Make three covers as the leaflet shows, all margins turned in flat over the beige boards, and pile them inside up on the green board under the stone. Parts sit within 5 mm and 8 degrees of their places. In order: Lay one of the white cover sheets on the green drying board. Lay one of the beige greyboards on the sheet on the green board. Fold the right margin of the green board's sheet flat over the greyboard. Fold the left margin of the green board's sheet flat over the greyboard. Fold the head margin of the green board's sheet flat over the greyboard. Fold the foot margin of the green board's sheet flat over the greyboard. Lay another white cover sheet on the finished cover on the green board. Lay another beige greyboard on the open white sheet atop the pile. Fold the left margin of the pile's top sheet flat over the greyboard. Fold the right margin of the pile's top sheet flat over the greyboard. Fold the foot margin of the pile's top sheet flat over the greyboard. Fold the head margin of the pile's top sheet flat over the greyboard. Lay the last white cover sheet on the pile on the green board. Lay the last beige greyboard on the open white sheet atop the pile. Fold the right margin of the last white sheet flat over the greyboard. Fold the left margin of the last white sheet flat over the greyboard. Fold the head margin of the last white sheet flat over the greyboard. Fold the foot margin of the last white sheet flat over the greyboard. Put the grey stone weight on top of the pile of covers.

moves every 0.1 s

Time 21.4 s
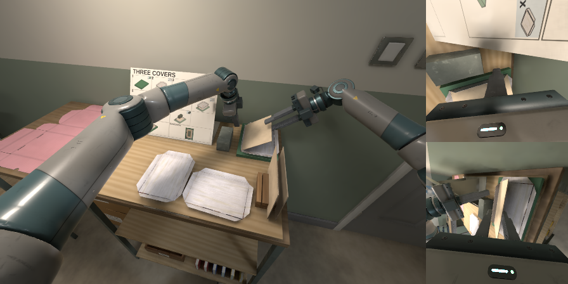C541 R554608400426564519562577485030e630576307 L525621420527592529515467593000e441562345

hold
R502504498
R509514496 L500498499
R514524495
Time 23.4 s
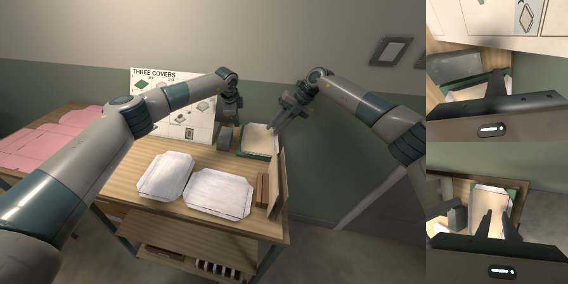C541 R563620408459591510588542479030e616566320 L526621420527592529515467593000e442562345

hold
hold
hold
hold
hold
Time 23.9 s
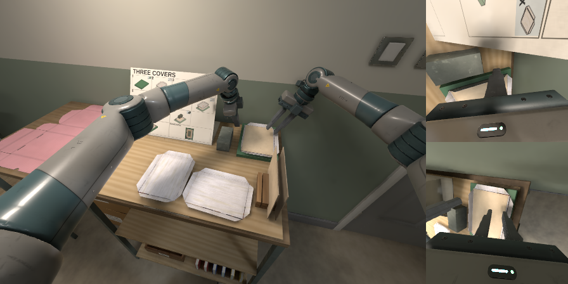C541 R563620408459591510588542479030e616566320 L526621419527592529515467593000e442562345

R499509498500501500470 L502512498
R499518498 L504523497
R499520499 L505522496
R500513499 L504510497
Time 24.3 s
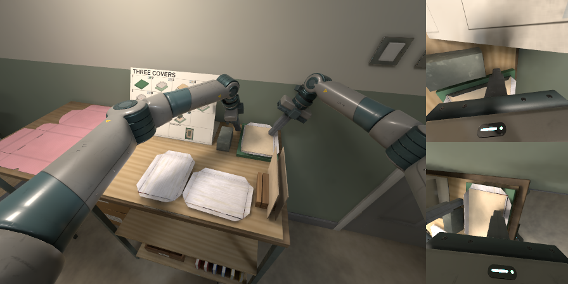C541 R563626408459591510588542478000e616568319 L527628419527592528515467593000e443566345

R499506499 L503498497
L504493497
L505491497
L506492497
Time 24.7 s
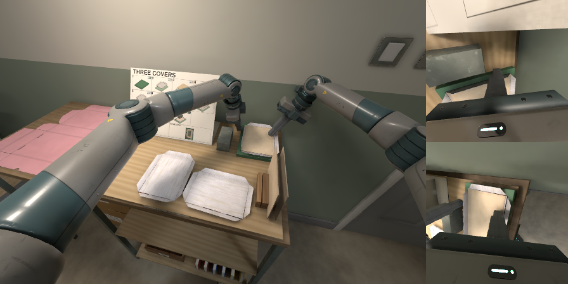C541 R563626409459591511588543478000e616569320 L529626418527592529515467593000e444565345

L509494497
L514496495
L521498493
L526500492
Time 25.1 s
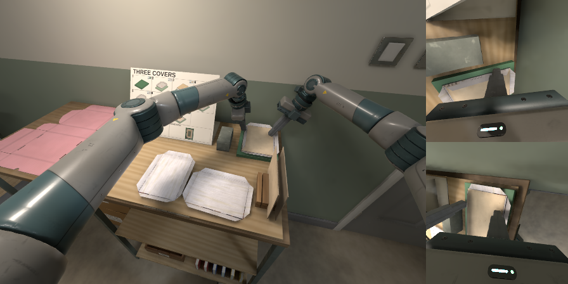C541 R563626409459591511588542478000e616569320 L535625417527592528515467593000e449564345

L521503494
R499500498 L509506497
R499492498
R501485498 L498503499
